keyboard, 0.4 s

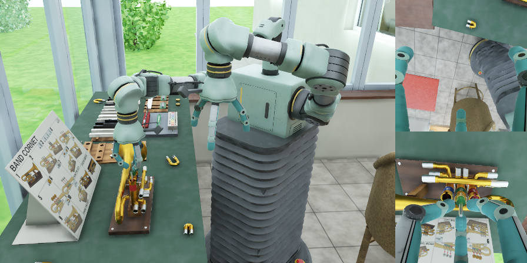R -204 546 918, 1 100 0, -38 1 -93, 20, tips 0 -19 146, 16 9 146, -15 8 146. L 52 374 799, 0 100 0, -73 0 69, 142, tips 0 82 147, 71 -41 147, -71 -41 147. Base. Camera 735, 0 43 90, 100 0 0

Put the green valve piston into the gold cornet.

R> r15 x13 thumb 0 7 1 index -5 -2 1 middle 6 -4 1
